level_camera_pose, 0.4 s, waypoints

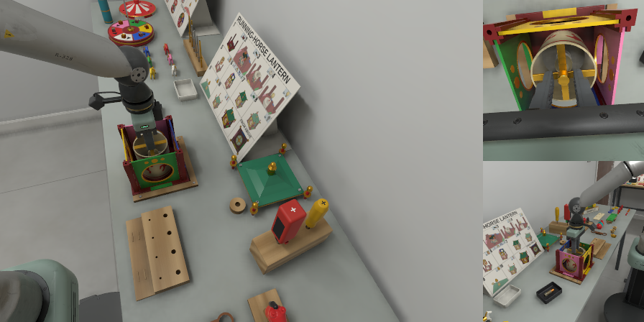R -200 558 488, 0 100 0, -35 0 94, 26. Base. Camera 684, 6 79 61, 100 -8 0
R450639372500600500465500594026 B500500500

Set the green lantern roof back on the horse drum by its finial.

R450634372500600500465500594026
